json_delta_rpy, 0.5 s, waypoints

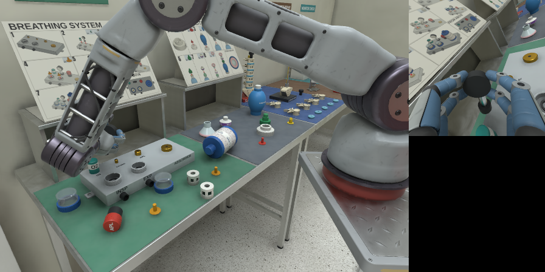R 880 -212 152, 8 -97 -24, -83 7 -56, 30, tips 19 -22 146, 18 24 146, -18 23 146, -18 -24 146. Base. Camera 556 488 472, 4 -91 -42, -100 -4 0

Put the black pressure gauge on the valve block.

{"arm": {"position": {"x": -2.7, "y": -15.1, "z": -8.0}, "rotation": {"roll": -7.7, "pitch": 19.2, "yaw": 3.0}, "grip": 0.12, "thumb": {"thumb_x": -1.2, "thumb_y": 20.2, "thumb_z": -8.1}, "index": {"index_x": 1.0, "index_y": -31.0, "index_z": -13.0}, "middle": {"middle_x": 1.0, "middle_y": -30.2, "middle_z": -13.0}, "ring": {"ring_x": 1.0, "ring_y": 31.0, "ring_z": -13.0}}}
